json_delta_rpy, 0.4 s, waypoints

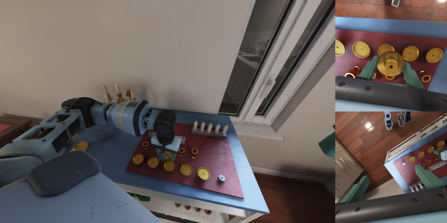R 335 -147 479, 0 0 -100, 0 100 0, 110. L 413 197 121, 0 1 -100, -17 99 0, 58. Base. Head 30 36. Camera 163 44 590, 70 40 -59, 50 -87 0

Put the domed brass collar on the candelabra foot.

{"right": {"position": {"x": -0.2, "y": 0.0, "z": 0.2}}, "left": {"position": {"x": -47.1, "y": 138.9, "z": 32.9}, "rotation": {"roll": 0.2, "pitch": 0.2, "yaw": -12.0}, "grip": 0.43}}
